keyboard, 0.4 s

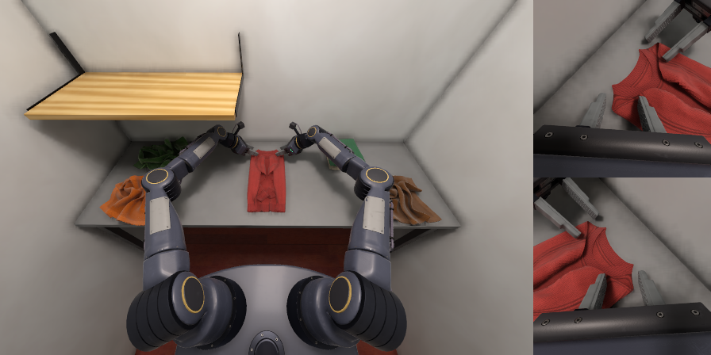R 72 648 677, -65 70 29, 47 7 88, 46. L -69 647 678, 65 70 29, 46 -7 -88, 46. Base. Head 0 52. Camera 1468, 0 79 61, 100 0 0

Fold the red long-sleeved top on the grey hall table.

R> a2 f4 s3 x14 L> d2 f4 s3 x13
